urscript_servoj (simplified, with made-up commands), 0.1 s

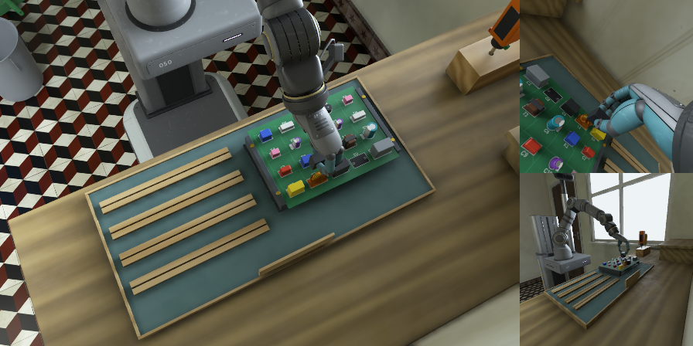R joints -56 25 -51 104 28 25 -8, 548 107 125, -1 0 -100, 100 1 -1, 12, tips 13 27 104, 20 52 105, 5 52 105. Torso joints 537. Base. Camera 778 -122 796, -34 17 -92, 44 90 1
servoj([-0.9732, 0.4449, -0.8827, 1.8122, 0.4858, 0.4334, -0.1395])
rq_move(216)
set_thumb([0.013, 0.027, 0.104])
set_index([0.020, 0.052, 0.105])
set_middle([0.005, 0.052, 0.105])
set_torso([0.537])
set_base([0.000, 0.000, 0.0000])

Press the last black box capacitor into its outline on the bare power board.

servoj([-1.0850, 0.5830, -0.8998, 1.6997, 0.4715, 0.4692, 0.0508])
rq_move(255)
set_thumb([0.014, 0.039, 0.100])
set_index([0.019, 0.045, 0.103])
set_middle([0.005, 0.047, 0.102])
set_base([0.000, 0.000, -0.0003])
